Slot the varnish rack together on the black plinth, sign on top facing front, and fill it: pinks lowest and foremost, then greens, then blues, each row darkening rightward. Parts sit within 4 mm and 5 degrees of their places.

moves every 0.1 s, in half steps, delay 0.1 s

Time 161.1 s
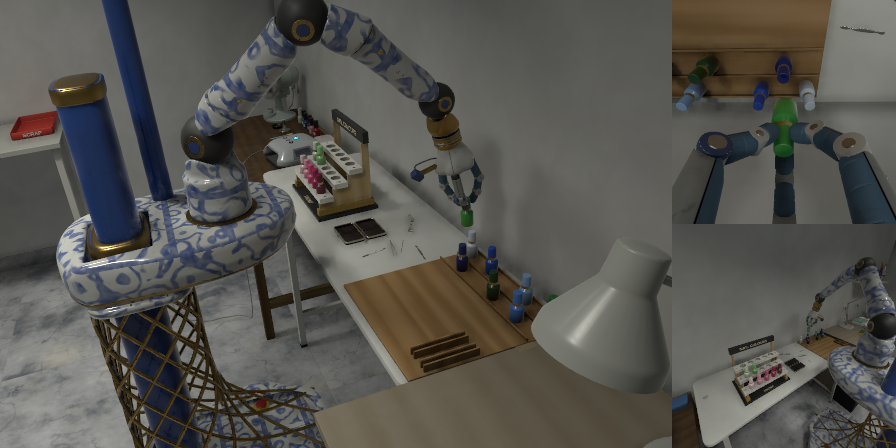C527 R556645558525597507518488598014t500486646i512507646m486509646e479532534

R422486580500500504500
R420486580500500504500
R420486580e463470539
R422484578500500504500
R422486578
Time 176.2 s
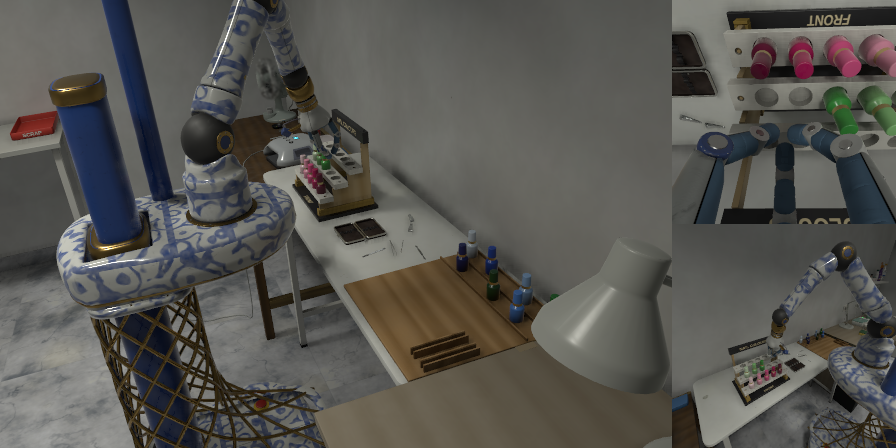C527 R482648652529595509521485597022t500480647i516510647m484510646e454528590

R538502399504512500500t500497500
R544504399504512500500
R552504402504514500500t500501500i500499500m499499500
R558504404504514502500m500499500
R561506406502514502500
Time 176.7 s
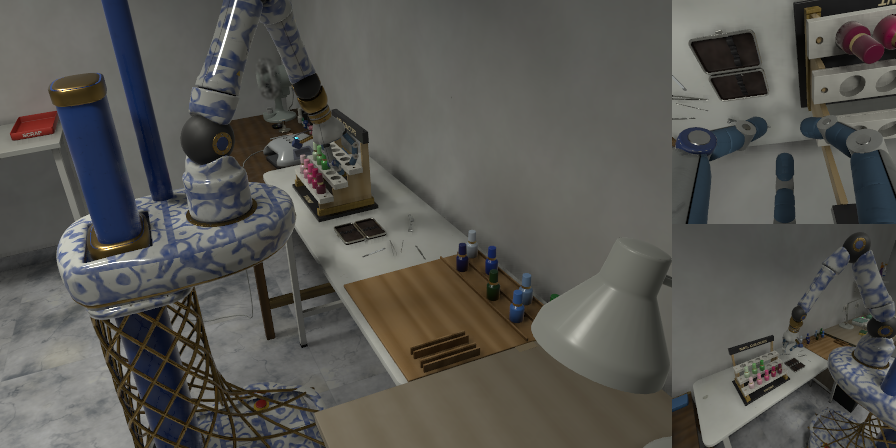C527 R494649626530595510532480593035t500474646i522513647m478513647e454522578

R567508411502514500500
R571508415504512500500
R575508417504512500500
R579510418504514498500
R578510420504514498500
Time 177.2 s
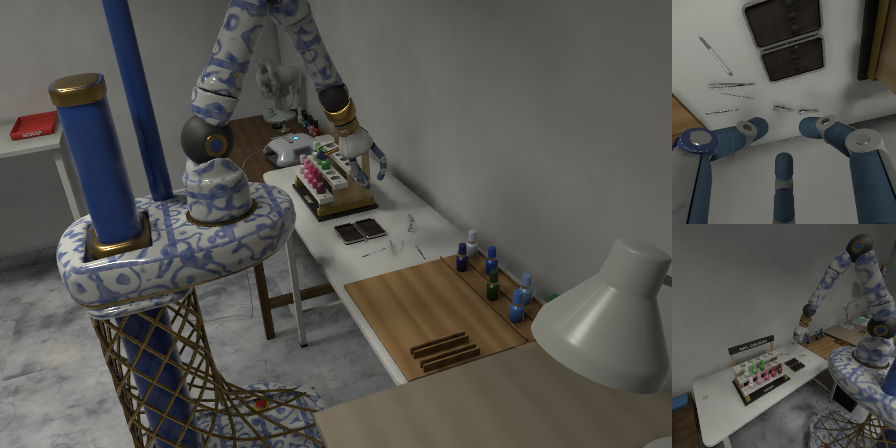C527 R512651603530595510543477587034t500475646i521512647m478513647e463522567

R576508420504514500500
R575508417506514500500
R573510415506514500500
R573510415506514498500
R573508415506514498500
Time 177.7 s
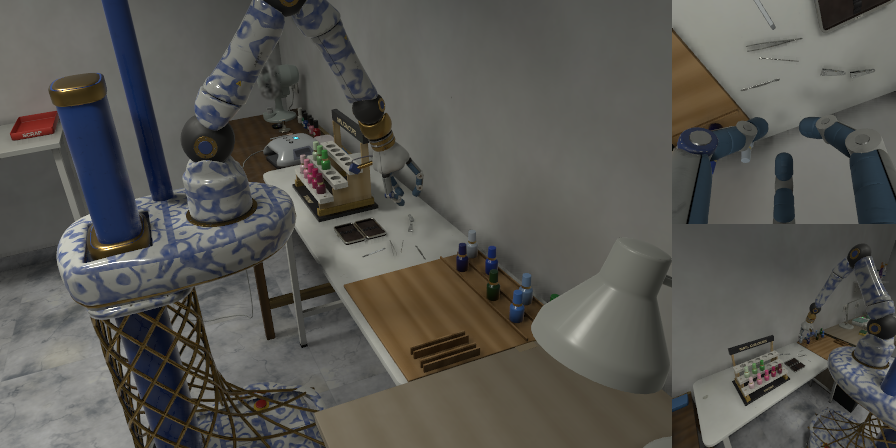C527 R532654581530595511554473580034t500475646i521512647m478513647e475528549

R571508413506516500500
R569510413506516500500
R567510411506516500500
R567510411504516498500e520542421
R567510411506518498500e518546425
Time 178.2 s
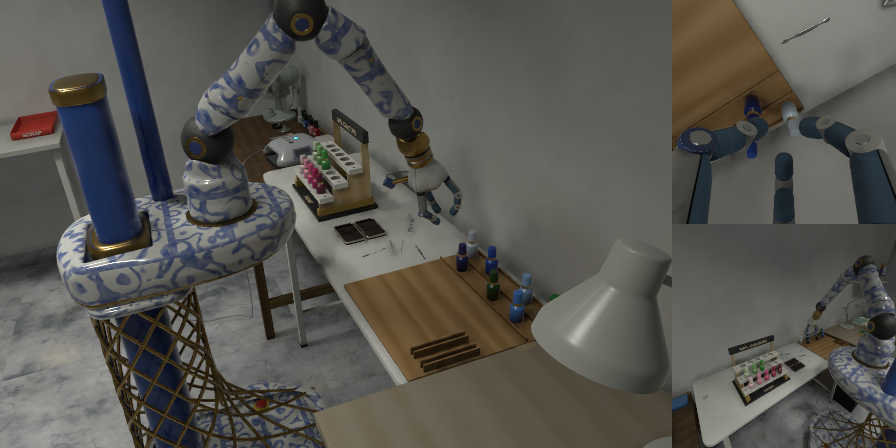C527 R551657558531594512565470569034t500475646i521512647m478513647e483538527

R565510411506518500500
R563510411506518500500
R563510409506518498500
R561510408506518498500
R559510408506518498500
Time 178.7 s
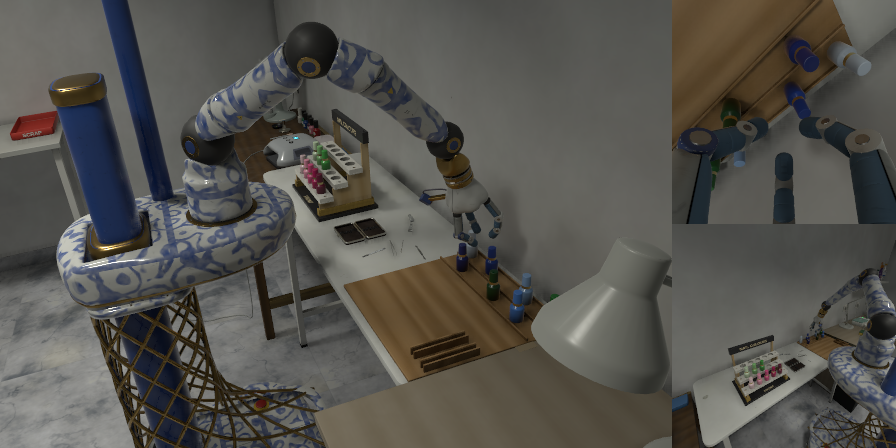C527 R569660534533594512576467556034t500475646i521512647m478513647e486552510

R559510406506518498500
R559512406506520500500
R557512408506520500500
R555510410506520498500
R550508418506518498500
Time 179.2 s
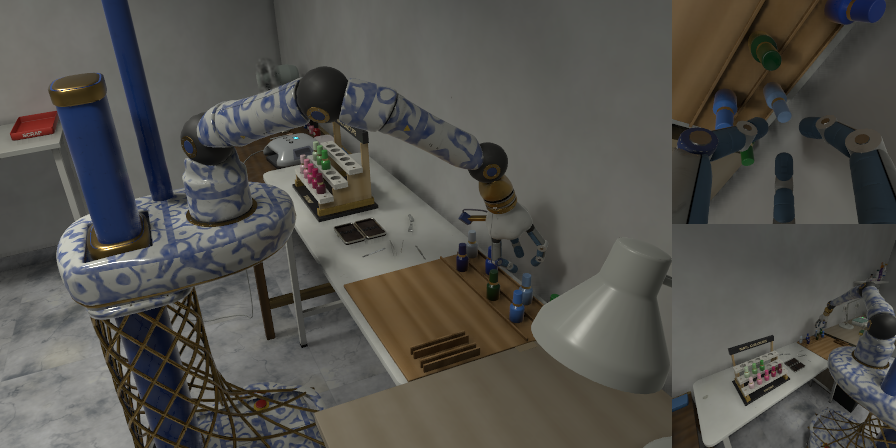C527 R585663510534593513584464540034t500475646i521512647m478513647e491571502

R543510431504514498500
R530518454502510498500
R516522475500506498500
R507514490
hold
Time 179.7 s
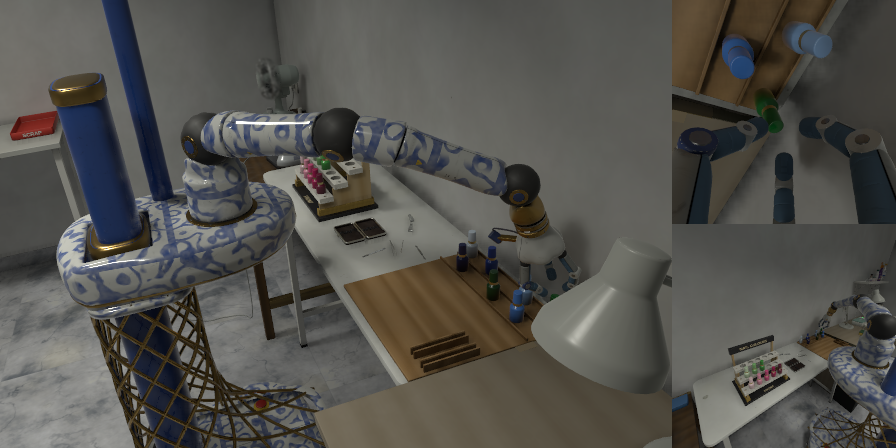C527 R594667496535593513588463530034t500475646i521512647m478513647e495585503

R500500500
hold
R500504500t500502500i497498500m502499500
R500518500t500505500i495497500m504497500
R500532502
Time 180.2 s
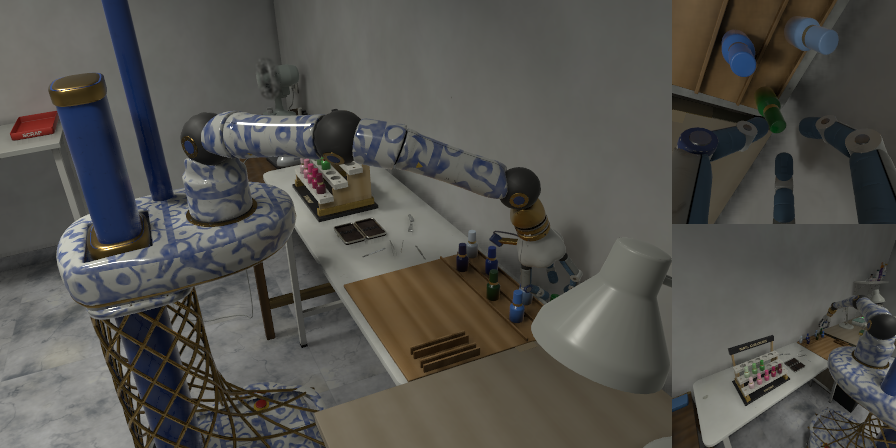C527 R594668496536593512587462530032t500476646i520511647m479512647e495586503

R502536502t500505500i495497500m504497500
R502530500t500505500i495497500m505498500
R500516500t500505500i495497500m505498500
Rt500505500i495497499m505498500
Rt500501500i498499499m502499499
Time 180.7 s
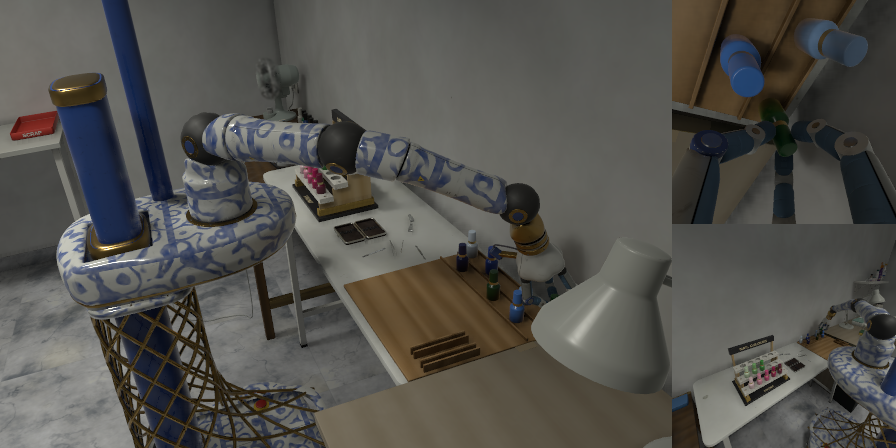C527 R594675496536593512587462530017t500483647i514508647m485509647e496590504

Rt500503498i493496496m506496496
R500498500t500507496i489494494m510494494
R500482500t500511494i485491491m515491491
R500460502t500512494i484491490m516491491
R498432506
